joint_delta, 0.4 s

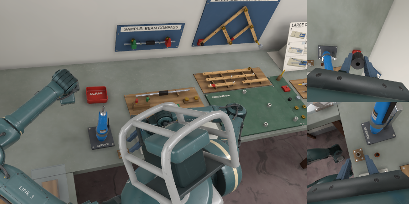R joints 67 59 -78 131 -103 62 -2, 363 -108 70, 15 48 -86, 95 -30 0, 42. L joints 116 33 -98 96 -93 71 144, 558 89 283, 53 -16 -83, 82 -16 55, 33. Torso joints 316. Base. Camera -164 316 1112, 49 -45 -74, -52 -84 17

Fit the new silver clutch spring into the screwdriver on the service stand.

R476468483476457486510496 L500500500500500500500468 B500500500
